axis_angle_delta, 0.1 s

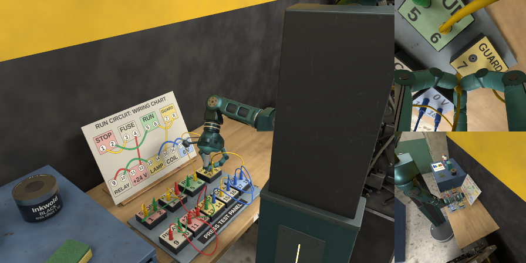R 50 392 74, 0 0 -100, 98 19 0, 8, tips 0 -13 136, 8 5 134, -12 7 136. Base. Camera -763 -89 757, 73 48 -48, 53 -85 -4

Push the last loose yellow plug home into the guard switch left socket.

position: 0.3 1.8 0.2; rotation: -0.97 0.23 0.08 0.1; gripper: 0.0; thumb: 0.0 0.4 -0.2; index: -0.3 -0.3 -0.2; middle: 0.6 -0.4 -0.4
base: 0.0 0.0 0.0
